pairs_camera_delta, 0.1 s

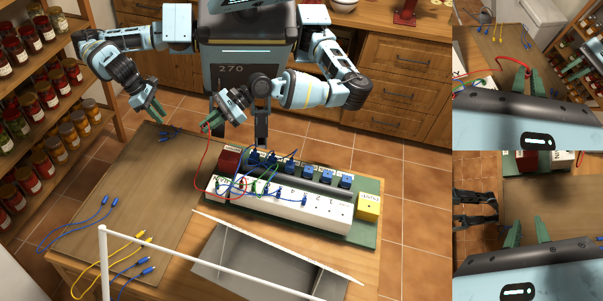R -222 -116 1248, 51 67 54, -17 69 -70, 28. L -65 -73 1125, -80 59 15, -47 -76 45, 12. Base. Camera 1023, 1 -68 -73

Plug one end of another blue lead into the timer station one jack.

R: position x=-27 y=-5 z=+52 rotation rx=+1.4 ry=-5.8 rz=+0.7 | L: position x=+8 y=+4 z=+7 rotation rx=-3.0 ry=+7.2 rz=-4.0 grip=-12 | base forward=+0 left=+0 turn_left=+0.0
